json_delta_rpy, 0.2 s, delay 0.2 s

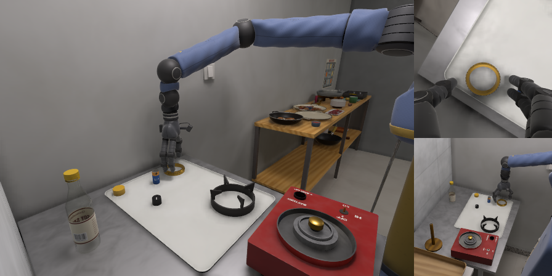R 697 -709 55, -1 0 -100, 67 74 0, 109, tips 0 -66 176, 15 64 178, -15 65 178. Base. Camera 1019 71 446, -50 -80 -33, -85 53 -1

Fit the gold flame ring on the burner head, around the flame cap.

{"arm": {"position": {"x": 0.0, "y": -0.7, "z": -0.4}, "rotation": {"roll": 0.2, "pitch": 0.1, "yaw": -0.5}}}
